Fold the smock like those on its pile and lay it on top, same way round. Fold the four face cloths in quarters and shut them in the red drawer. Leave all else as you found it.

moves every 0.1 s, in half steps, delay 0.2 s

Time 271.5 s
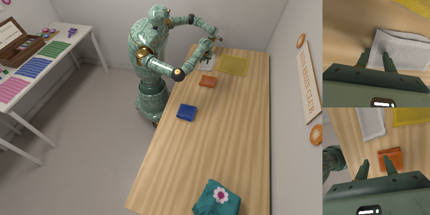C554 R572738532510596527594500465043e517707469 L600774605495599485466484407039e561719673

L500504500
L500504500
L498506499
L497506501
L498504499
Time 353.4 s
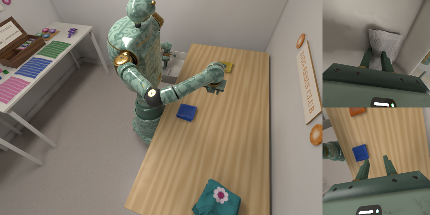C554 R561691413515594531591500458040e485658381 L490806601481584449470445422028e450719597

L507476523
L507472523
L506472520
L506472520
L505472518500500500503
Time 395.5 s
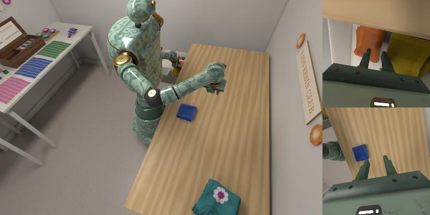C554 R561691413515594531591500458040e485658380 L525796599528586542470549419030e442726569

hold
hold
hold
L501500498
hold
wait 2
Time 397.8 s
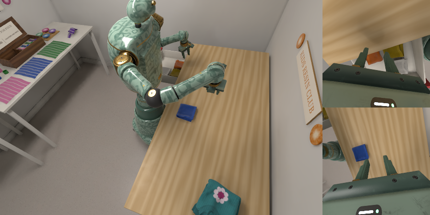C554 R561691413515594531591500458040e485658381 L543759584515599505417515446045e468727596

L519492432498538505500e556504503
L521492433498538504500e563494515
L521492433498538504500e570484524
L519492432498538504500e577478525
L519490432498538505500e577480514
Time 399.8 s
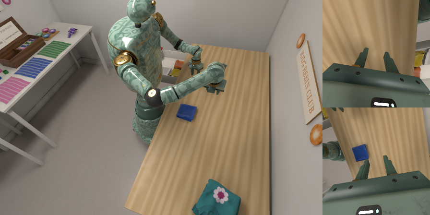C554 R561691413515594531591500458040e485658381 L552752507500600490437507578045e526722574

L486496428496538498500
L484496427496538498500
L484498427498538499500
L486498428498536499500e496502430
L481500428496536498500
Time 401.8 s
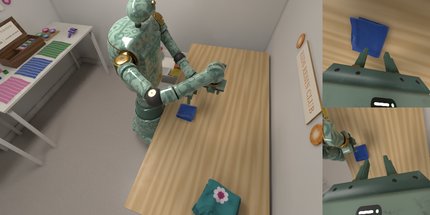C554 R561691413515594531591500458040e485658381 L535755449495599486534515593045e523718526

L489556504
L489552504
L492542503
L497534503
L497528501
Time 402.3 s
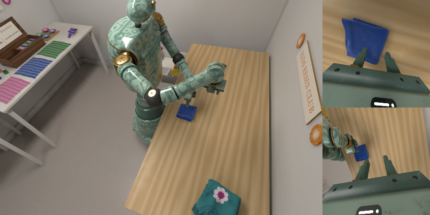C554 R561691413515594531591500458040e485658381 L533765449495599486535515593050e521720528

L497526501
L499516502
hold
hold
hold
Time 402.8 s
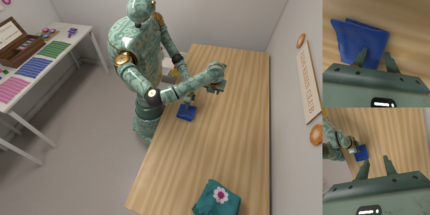C554 R561691413515594531591500458040e485658381 L533773450495599486534515593050e520722528

hold
L500504500
L500506500
L498506499
L499506502
L499506502
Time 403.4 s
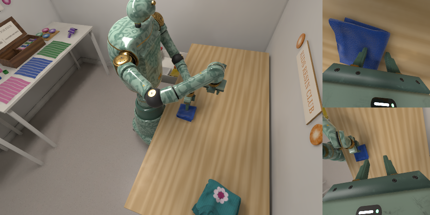C554 R561691413515594531591500458040e485658381 L533774450495599486534515593050e520722528

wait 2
L499504502
L499506502
hold
L499506502
hold
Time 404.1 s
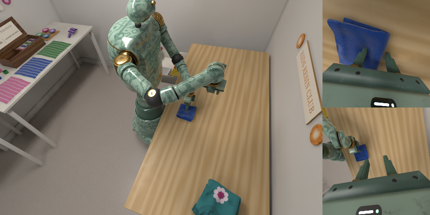C554 R561691413515594531591500458040e485658381 L533775450495599486534515593050e520722529

hold
L499506502503500499494
L500506500
L500506500
hold
L499506502503500499495
L500506500
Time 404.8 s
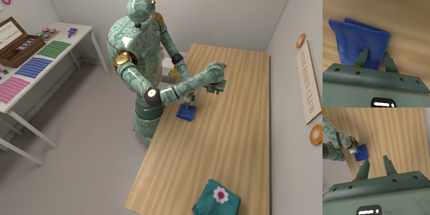C554 R561691413515594531591500458040e485658381 L532775449495599486534515593044e519722528

L499508502503500499497
L499508502502500501490
L499506502502500501497
hold
L499508502503500499494
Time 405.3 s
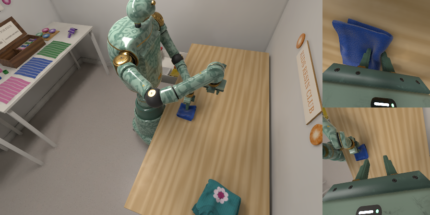C554 R561691413515594531591500458040e485658381 L532774449495599486534515593030e519721528

L500508500
L499506502
hold
L499508502502500501494
hold
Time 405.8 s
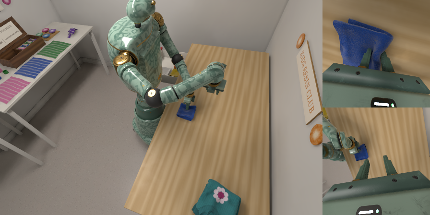C554 R561691413515594531591500458040e485658381 L532774449495599486534515593029e519721527

L499508502
L499506502
L499506502503500499494
L500506500
hold
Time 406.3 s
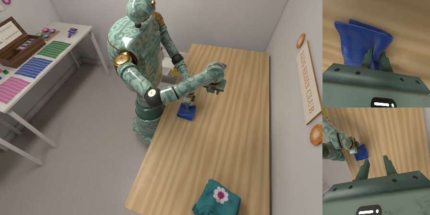C554 R561691413515594531591500458040e485658381 L532774448494599486534515593018e519721527

hold
L500508500501500498491
L498506499501500498491
L498506499502500501494
L499508497502500501494
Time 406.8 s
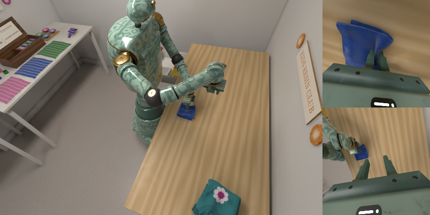C554 R561691413515594531591500458040e485658381 L532774448495599486535515593011e519721527

L499506497500500500495
L498506499500500500495
L498506499500500500495
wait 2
L496492494
L495478491503500499500
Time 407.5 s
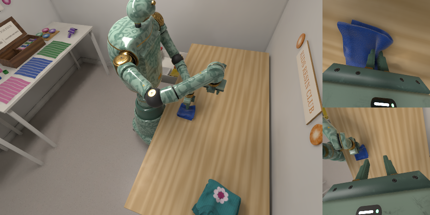C554 R561691413515594531591500458040e485658381 L532774448495599486535515593009e519721526

L495470487
L495464487
L494452484
L493440482
L492434479
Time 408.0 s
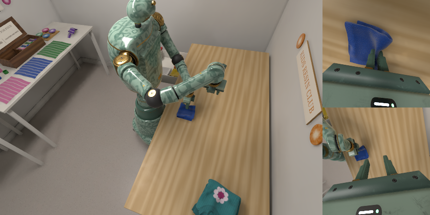C554 R561691413515594531591500458040e485658380 L531768445495599487535514593009e519719524

L492436483
L500442504502492501500
L510446526501484503500
L517452540501482503500e532496527
L518458545503480503500e542490534
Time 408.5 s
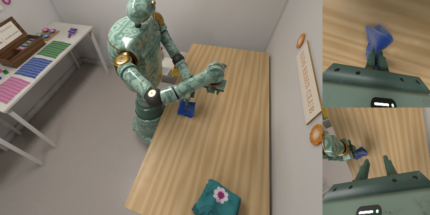C554 R561691413515594531591500458040e485658381 L530752442496599487533513593009e521715519

L518472554503474503500
L520490563503470503500
L522500569505468504500
L522502571505466504500e545490568
L522500571505466504500
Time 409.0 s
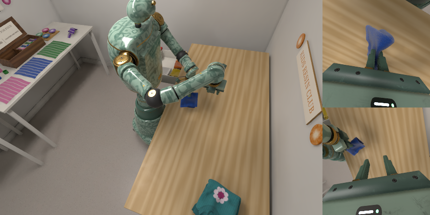C554 R561691413515594531591500458040e485658380 L535743455496599487513513598009e529715529

L523500571505466504500
L522500569505466504500
L522500569504466502500
L522500569504466502500e513494565
L522500569505466504500e510494563
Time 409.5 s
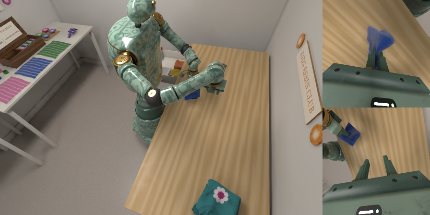C554 R561691413515594531591500458040e485658380 L541743473497599489483510598009e538713547

L522500569505468504500e508490562
L522500569504468502500e507488564
L522500569504466502500e502488564
L522500569503466503500e501486562
L522498569503468503500e500484561
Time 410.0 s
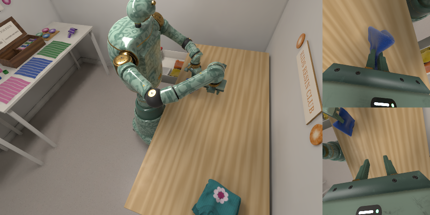C554 R561691413515594531591500458040e485658380 L548743493499600492451507587009e541711568

L522498569505468502500e496484559
L521498566505468502500
L521498566504468502500
L522500569504466502500
L520500570503466503500
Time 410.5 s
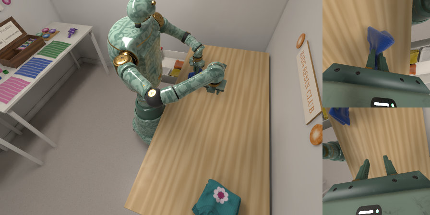C554 R561691413515594531591500458040e485658381 L554743509498600494430503571008e540708581

L510498572504466502500
L500498570503468499500e474482559
L496500544503480499500
L497500516
hold
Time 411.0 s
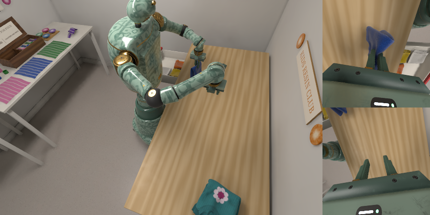C554 R561691413515594531591500458040e485658381 L558743528499600496412501547008e535702597

hold
hold
L495498531500484500500
L494498563503470499500
L494500578503466499500
